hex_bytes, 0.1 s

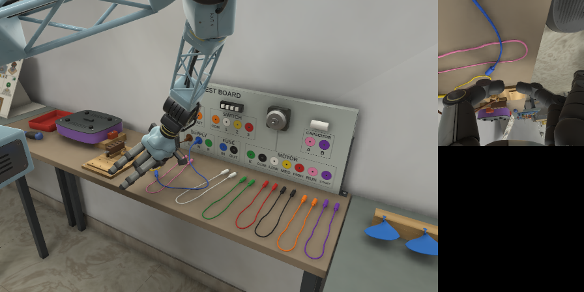R -223 540 891, -46 86 22, -60 -11 -79, 20, tips 0 -24 157, 30 123 159, 0 19 158, -30 123 158. Camera 601, 1 45 89, 100 -2 0

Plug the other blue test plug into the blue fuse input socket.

7B18008077EE74B7E1ECE80083B7DF8007CC8278007807C68007CF834
